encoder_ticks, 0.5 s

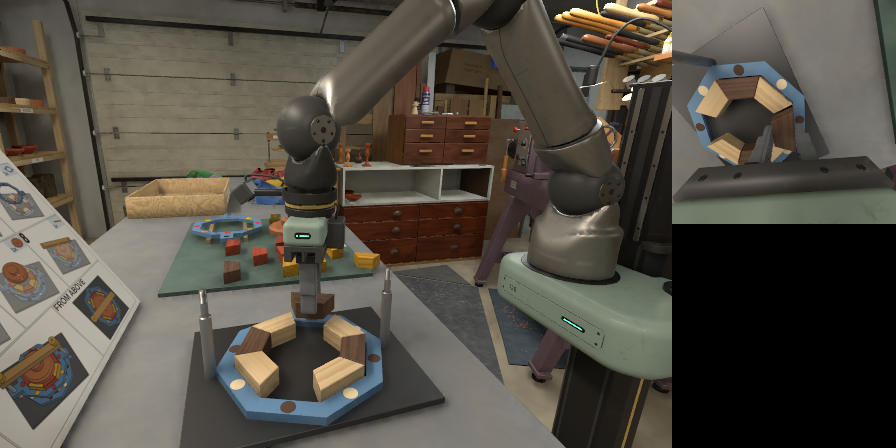R joints 2 33 14 97 -10 51 36, 569 82 66, 0 0 -100, -32 -95 0, 29. Torso joints 521. Base. Camera 646 517 293, -24 -93 -27, -97 24 1
2068,2426,2211,3156,1933,2628,2453,29,521,0,0,2048

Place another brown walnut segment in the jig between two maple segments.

2064,2447,2205,3166,1927,2598,2456,18,521,0,0,2048
